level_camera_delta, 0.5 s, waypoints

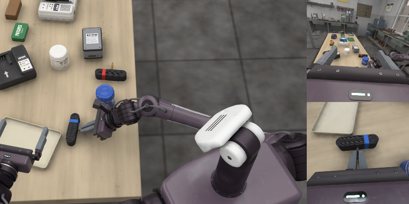R -180 1546 910, -74 67 8, 10 0 99, 4. L -306 1208 711, 21 7 98, 98 -4 -20, 110. Camera 1572, 3 83 55, 100 -4 0

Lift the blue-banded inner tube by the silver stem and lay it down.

R500500501500500500546 L500500500500500500500
